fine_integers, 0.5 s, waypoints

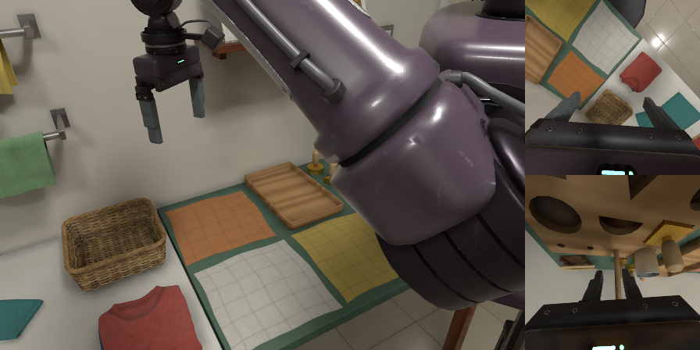R 210 -604 98, 69 -27 -67, 33 94 -4, 33. L 512 -17 406, 0 0 -100, 0 100 0, 110. Base. Camera 102 451 648, 40 -76 -51, -89 -45 -4
21039,-60363,9769,3653,22823,-2132,3254,51199,-1716,40576,-16,-31408,-33,11000,0,0,0

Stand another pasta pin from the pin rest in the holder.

18098,-65942,10757,637,25184,-2939,2954,51216,-1748,40567,-14,-31420,-15,11000,3,-16,4
